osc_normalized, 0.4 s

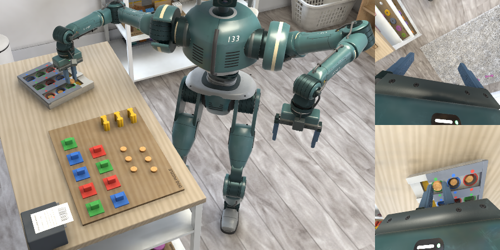R 164 -592 930, 0 0 -100, 86 -51 0, 23. L 441 327 1086, 0 0 -100, 0 100 0, 110. Base. Camera 1539 248 2092, -72 -18 -67, -26 97 2

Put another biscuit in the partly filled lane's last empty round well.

[-0.072, -0.087, -0.107, 0.005, 0.015, 0.001, 0.64, 0.000, 0.000, 0.000, 0.000, 0.000, 0.000, -1.00, 0.000, 0.000, 0.000]
